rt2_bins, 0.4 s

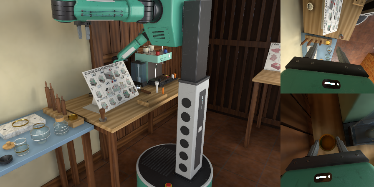R 675 -216 54, 1 -53 -85, -100 -1 0, 55. L 454 361 488, 1 0 -100, -100 -1 -1, 64. Base. Camera -695 1197 628, 60 -71 -35, -77 -64 -2

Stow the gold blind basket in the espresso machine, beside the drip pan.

0 117 140 200 128 126 111 149 128 128 128 128 128 128 106 128 128 128
